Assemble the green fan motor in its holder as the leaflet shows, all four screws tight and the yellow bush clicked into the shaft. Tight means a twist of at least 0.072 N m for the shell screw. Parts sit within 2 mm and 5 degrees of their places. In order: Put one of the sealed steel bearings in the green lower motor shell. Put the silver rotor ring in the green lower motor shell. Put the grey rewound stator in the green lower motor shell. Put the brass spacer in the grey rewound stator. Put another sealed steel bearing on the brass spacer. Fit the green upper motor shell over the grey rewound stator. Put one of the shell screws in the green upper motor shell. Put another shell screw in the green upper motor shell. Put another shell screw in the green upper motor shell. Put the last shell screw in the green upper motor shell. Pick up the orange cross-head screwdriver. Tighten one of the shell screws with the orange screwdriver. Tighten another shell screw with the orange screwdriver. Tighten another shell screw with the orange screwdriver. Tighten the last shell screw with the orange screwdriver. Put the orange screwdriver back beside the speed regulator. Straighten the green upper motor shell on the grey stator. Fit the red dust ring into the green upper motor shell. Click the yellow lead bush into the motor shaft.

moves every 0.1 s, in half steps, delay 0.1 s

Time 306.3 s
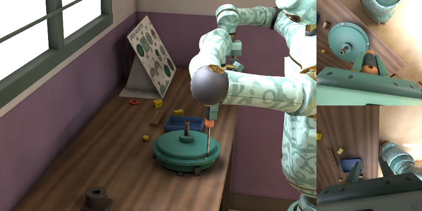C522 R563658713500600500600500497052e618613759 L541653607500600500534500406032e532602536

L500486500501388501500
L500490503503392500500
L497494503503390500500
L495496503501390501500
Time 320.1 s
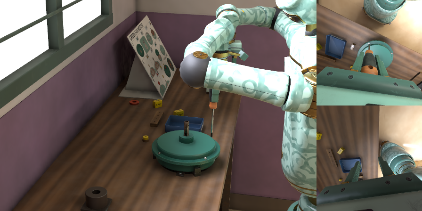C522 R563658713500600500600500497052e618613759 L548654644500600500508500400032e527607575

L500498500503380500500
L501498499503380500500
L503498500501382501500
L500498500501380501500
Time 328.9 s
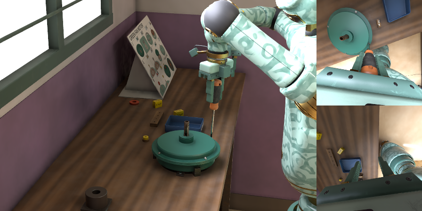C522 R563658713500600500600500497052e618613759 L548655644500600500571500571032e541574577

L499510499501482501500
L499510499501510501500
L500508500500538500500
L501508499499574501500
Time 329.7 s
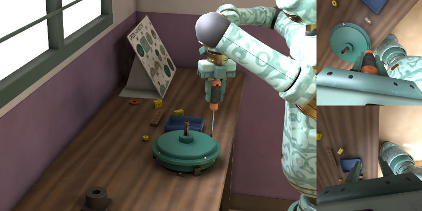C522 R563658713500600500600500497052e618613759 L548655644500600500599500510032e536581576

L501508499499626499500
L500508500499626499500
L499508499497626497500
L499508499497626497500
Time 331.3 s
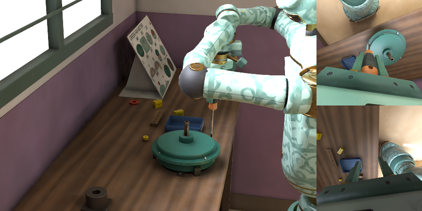C522 R563658713500600500600500497052e618612759 L547655644500600500431500428032e526615577

L501492499503384500500
L501492499503380500500e508444491
L501496499501382501500e509448492
L500498497501382501500
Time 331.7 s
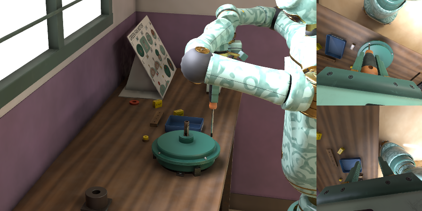C522 R563658713500600500600500497052e618612759 L547654644500600500509500400032e527604575

L501498499503382500500
L503496500504382501500
L503498500501380501500
L500498500501380501500
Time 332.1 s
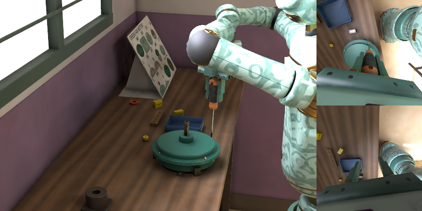C522 R563658713500600500600500497052e618613759 L548654644500600500582500443032e531592574

L500498500503382500500
L500498500503382500500
L500498500503382500500
L500500500503384503500
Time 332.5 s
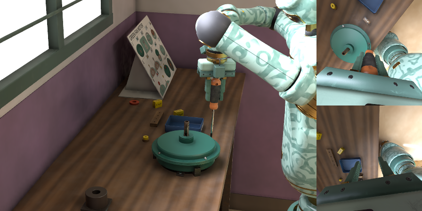C522 R563658713500600500600500497052e618613759 L548654644500600500597500526032e536580575

L500506500501408501500
L500512500501438501500
L500510500501464501500
L499508499501484501500
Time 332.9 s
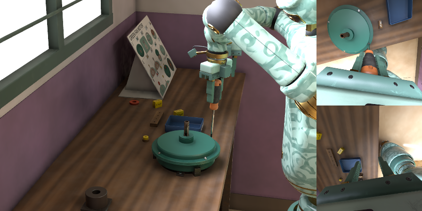C522 R563658713500600500600500497052e618612759 L548655644500600500565500576032e542572578

L499506499500510500500
L500508500500536500500
L501508499499574501500
L501508499497608500500
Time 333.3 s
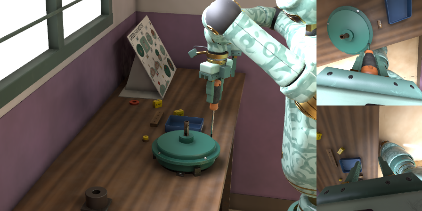C522 R563658713500600500600500497052e618613759 L548655644500600500574500567032e542572578

L500508497499622499500
L500508497497626497500
L500508497499626499500
L500508500499626499500
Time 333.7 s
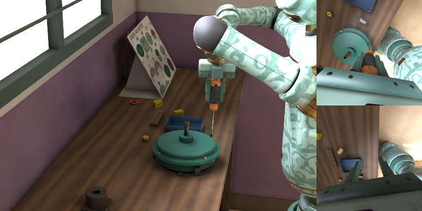C522 R563658713500600500600500497052e618613759 L548655644500600500599500487032e535583575

L500508500497624497500
L499508499497626497500
L500508497499626499500
L500508497499626499500
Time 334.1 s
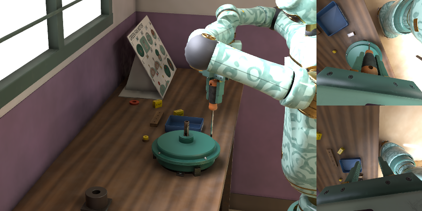C522 R563658713500600500600500497052e618613759 L547655644500600499552500415032e530595575

L500508500497626497500
L499508501497628497500
L500508500497628497500
L499508499499616499500e493568507
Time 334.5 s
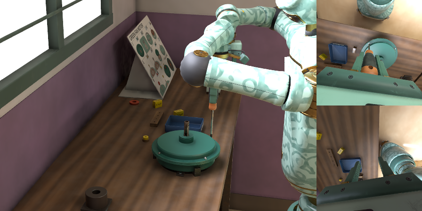C522 R563658713500600500600500497052e618613759 L547655644500600499465499406032e527606576

L499508499500576497500e496550504
L499508499501532499500
hold
hold
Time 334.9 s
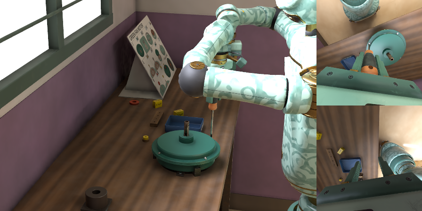C522 R563658713500600500600500497052e618613759 L547655644500600500428500430032e526614576

L500500500500454500500
L500492500503404500500
L501492499503384500500
L501492499503382500500e509444492
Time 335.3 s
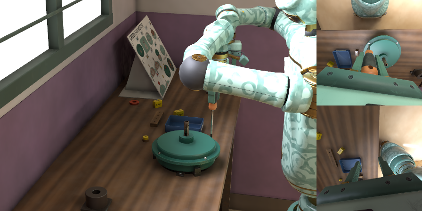C522 R563658713500600500600500497052e618613759 L547655644500600500465500406032e526609576

L501496499501380501500e511448494
L501498499501380501500
L501498499503380500500
L501498499503380500500
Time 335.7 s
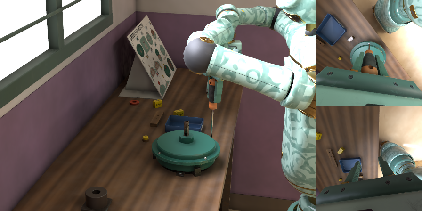C522 R563658713500600500600500497052e618612759 L547654644500600500551500414032e529597574

L501498499503382500500
L501498501501382501500
L501496501501380501500
L501496501501380501500
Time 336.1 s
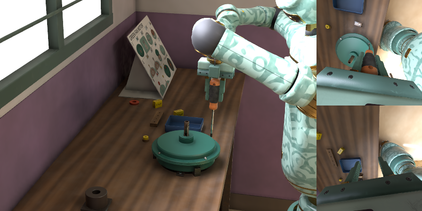C522 R563658713500600500600500497052e618612759 L548654644500600500599500483032e534585575

L500498500504380501500
L499500499504386501500
L500506500501412501500
L501512499500440500500
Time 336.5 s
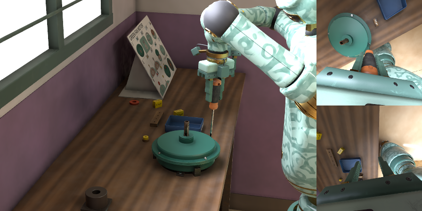C522 R563658713500600500600500497052e618612759 L548654644500600500578500562032e541574577

L501512499500464500500
L500512497500482500500
L499508499500508500500
L499506499500536500500
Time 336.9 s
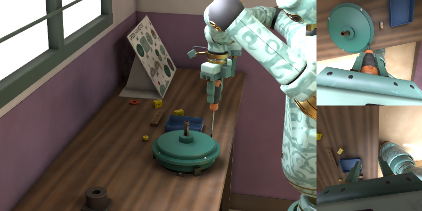C522 R563658713500600500600500497052e618612759 L548655644500600500562500579032e544570578

L501508499499574501500
L501508499497608500500
L499508499499622499500
L499508499497626497500
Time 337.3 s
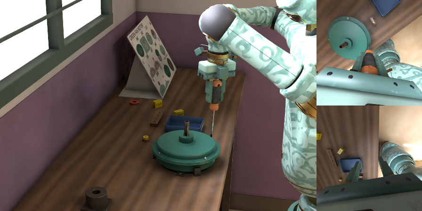C522 R563658713500600500600500497052e618612759 L548655644500600500595500531032e539576577

L500508497499626499500
L501508499499626499500
L499508499499626499500
L499508499497624497500
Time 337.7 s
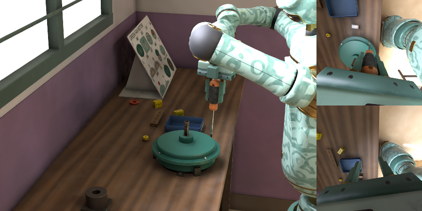C522 R563658713500600500600500497052e618612759 L548655644500600500584500445032e532588575

L499508499497626497500
L500508500499626499500
L500508500499626499500
L500508500499626499500
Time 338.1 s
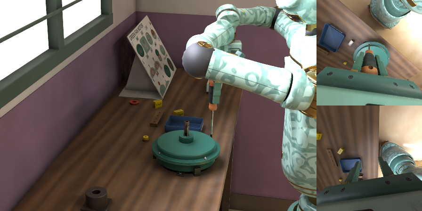C522 R563658713500600500600500497052e618612759 L547655644499600500509500400032e528600575

L500508500497624497500
L500508500497618497500
L499508499500576497500
L499508499501530499500
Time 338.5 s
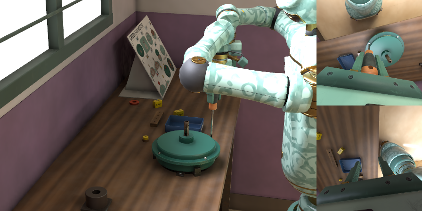C522 R563658713500600500600500497052e618612759 L547655644499600499432499427032e526611576

hold
hold
L500500500500452500500e501482499
L501492499503404500500
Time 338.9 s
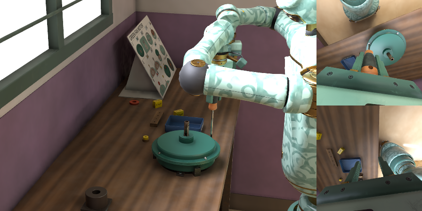C522 R563658713500600500600500497052e618612759 L547655644500600500431500428032e526613576

L500490497503384500500
L501492499503382500500
L501496499501382501500
L501498499501382501500e514448496
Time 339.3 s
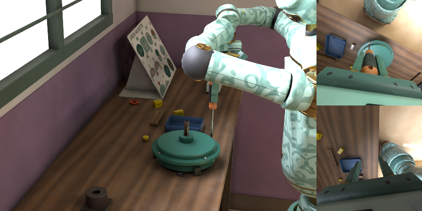C522 R563658713500600500600500497052e618612759 L547654644500600500508500400032e528601574

L501498499503380500500
L503498500503382500500
L503498500501380501500
L501498499501380501500
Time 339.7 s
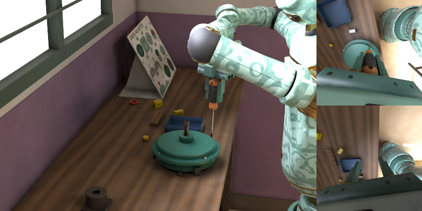C522 R563658713500600500600500497052e618612759 L548654644500600500582500443032e531590574

L500496500504382501500
L500498500504382501500
L500498500501380501500
L501500501501386501500
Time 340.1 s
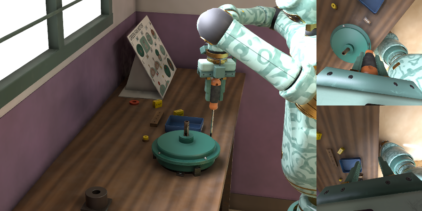C522 R563658713500600500600500497052e618612759 L548654644500600500596500527032e537578575

L500506500503410500500
L500510500503440500500
L500510497500464500500
L500510500500484500500
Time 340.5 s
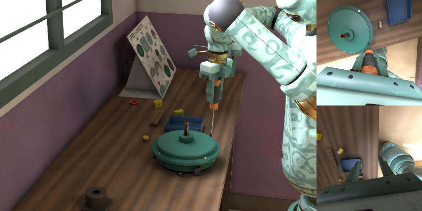C522 R563658713500600500600500497052e618612759 L548655644500600500565500576032e544570578

L499506499500510500500
L500506500500536500500e490512499
L501506499500574500500
L501506499499606501500
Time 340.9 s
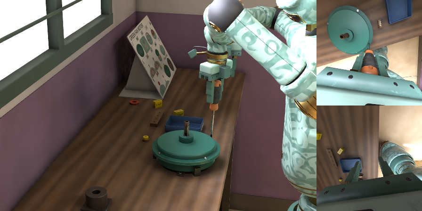C522 R563658713500600500600500497052e618612759 L548655644501600500574500567032e543571578

L500506497499624499500
L499506499499628499500
L499508499499626499500
L500508500499624499500
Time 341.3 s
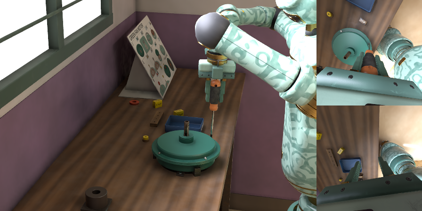C522 R563658713500600500600500497052e618612759 L548655644500600500599500487032e536581575

L500508500499624499500
L500508500497624497500
L499508499497626497500
L499508499497626497500
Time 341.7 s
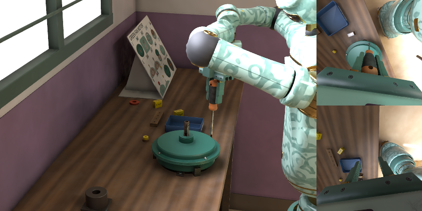C522 R563658713500600500600500497052e618612759 L547655644499600499552500414032e530593575

L499508499500624497500
L500506500497626497500
L500506500497626497500
L500508500499618499500
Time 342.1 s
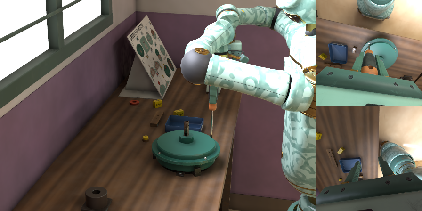C522 R563658713500600500600500497052e618612759 L547655644499600499465499406032e527604575

L500506500500576497500
L499506499501532499500
hold
hold
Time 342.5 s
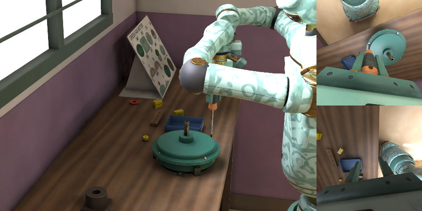C522 R563658713500600500600500497052e618612759 L547655644500600500428500430032e526611576

L501498499500452500500e501486499
L501492499503404500500
L501490499503382500500
L501492499503380500500
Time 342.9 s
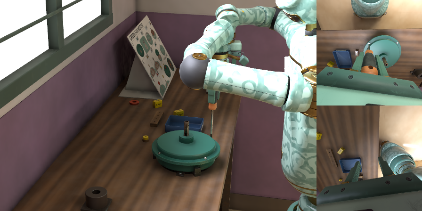C522 R563658713500600500600500497052e618612759 L547655644500600500465500406032e527608575

L501496499501380501500
L500498497501382501500
L501498499503382500500
L503498500503382500500
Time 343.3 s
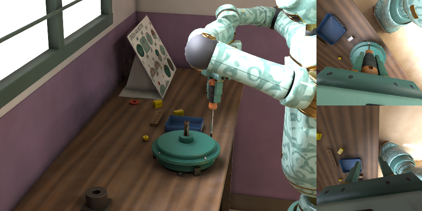C522 R563658713500600500600500497052e618612759 L547654644500600500551500414032e530594574

L503498500503382500500
L501498499501382501500
L501498499501382501500
L501498501501380501500
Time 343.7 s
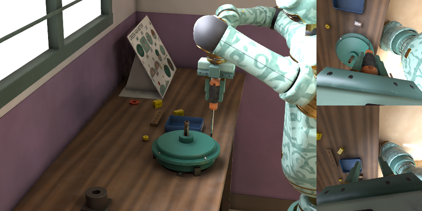C522 R563658713500600500600500497052e618612759 L548654644500600500599500483032e535583575

L500498500504380501500
L500500500504386501500
L500506500501412501500
L500510500500438500500
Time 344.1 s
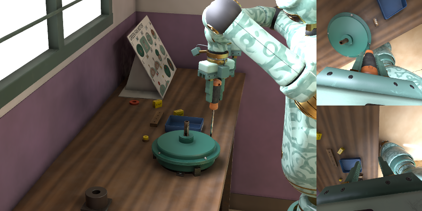C522 R563658713500600500600500497052e618612759 L548655644500600500578500563032e542572577

L500510500500464500500
L499508499501484501500e499504501
L499506499501508501500e483520493
L499506499500536500500e475528492
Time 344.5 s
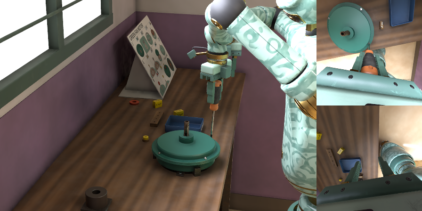C522 R563658713500600500600500497052e618612759 L548655644500600500562500578032e545569579

L499506499500574500500
L501506499499606501500
L501506499497622500500
L499506499499626499500
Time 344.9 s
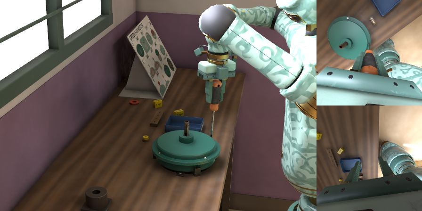C522 R563658713500600500600500497052e618612759 L548655644500600500595500531032e539576577

L499508499499626499500
L499508499499626499500
L500508500499626499500
L500508500497626497500
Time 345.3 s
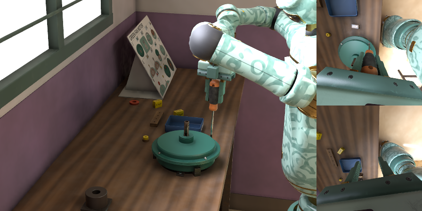C522 R563658713500600500600500497052e618612759 L548655644500600500584500445032e532588575

L500508500497626497500
L499508499498626496500
L499508499498626496500
L500508500499626499500
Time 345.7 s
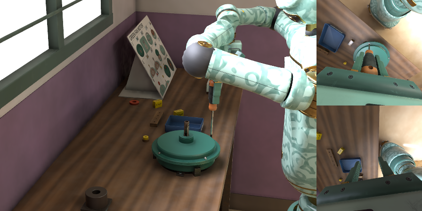C522 R563658713500600500600500497052e618612759 L547655644500600499509499400032e528600575

L500508500499624499500
L500508500497618497500
L500506500499576499500
hold
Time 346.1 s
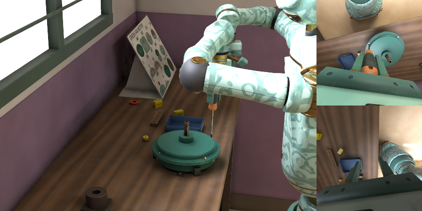C522 R563658713500600500600500497052e618612759 L547655644500600499432499426032e526611576

hold
hold
L499498499501454499500
L499492499503404500500
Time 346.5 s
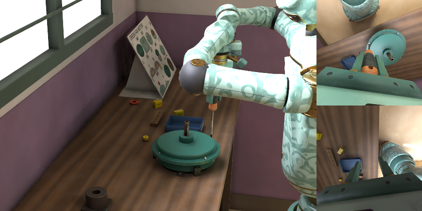C522 R563658713500600500600500497052e618612759 L547655644499600500431499428032e526612576

L500490497503382500500
L503492497503380500500
L501496499503382500500
L501498499501382501500e516448501
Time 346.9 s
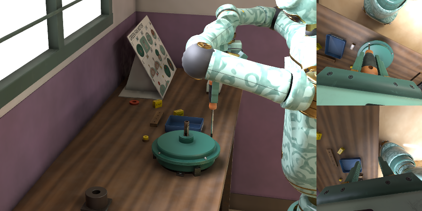C522 R563658713500600500600500497052e618612759 L547654644500600500509500400032e528600574

L501498499501382501500
L501498499501380501500
L503498500503380500500
L503498500504380501500
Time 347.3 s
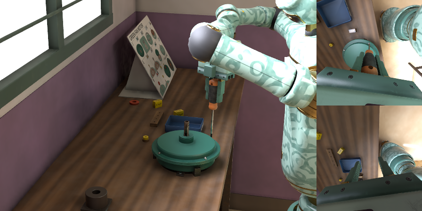C522 R563658713500600500600500497052e618613759 L547654644500600500582500443032e532589574

L501498499503380500500
L501498499503380500500
L501498501501380501500
L501500501501386501500
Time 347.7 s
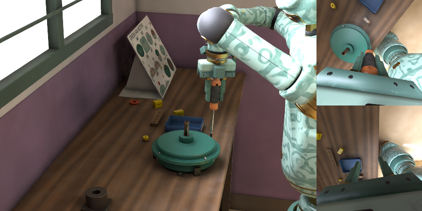C522 R563658713500600500600500497052e618613759 L548655644500600500596500527032e538578575

L500506500501410501500
L499510499501438501500
L499510499501464501500
L499508499501484501500
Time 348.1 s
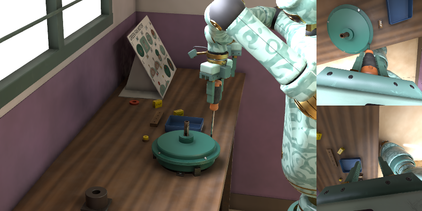C522 R563658713500600500600500497052e618612759 L548655644501600500565500576032e544570579

L499506499500510500500e500500503
L500506500499536501500e490512499
L500506500499574501500
L499506499497608500500
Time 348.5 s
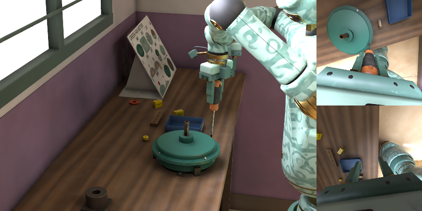C522 R563658713500600500600500497052e618612759 L548656644500600500574500567032e544570579

L499506499499622499500
L500508497499626499500
L500508497499626499500
L499508499499626499500
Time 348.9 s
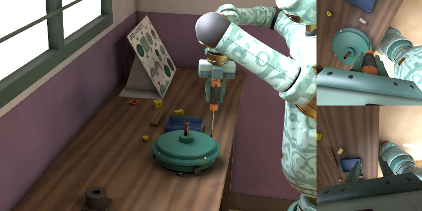C522 R563658713500600500600500497052e618613759 L548655644500600500599500487032e536581576

L499508499497626497500
L499508499497626497500
L500508500497624497500
L500508500497624497500
